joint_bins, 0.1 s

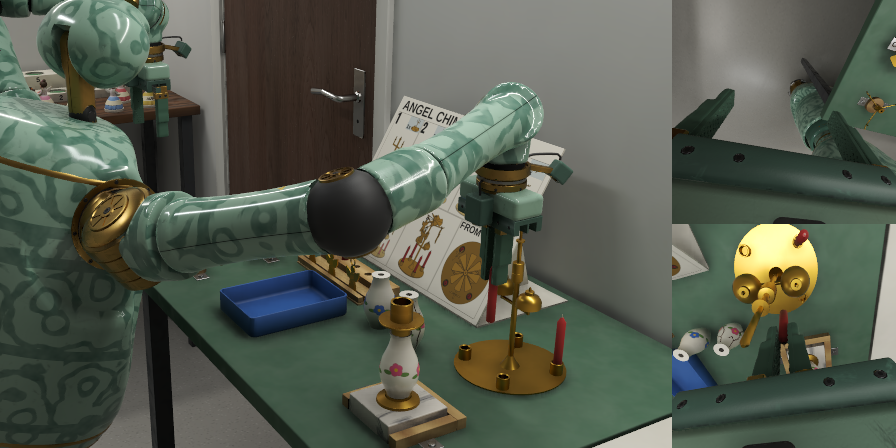R joints 145 63 -116 85 -117 123 -22, 543 -441 158, 0 0 -100, -2 -100 0, 11. L joints 27 133 4 121 164 -96 54, 390 366 202, 0 0 -100, 0 -100 0, 110. Torso joints 166. Base. Camera -239 -1266 636, 51 79 -35, 84 -54 1

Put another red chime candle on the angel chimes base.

125 130 126 127 127 124 119 0 128 128 128 128 128 128 128 255 128 128 128 128
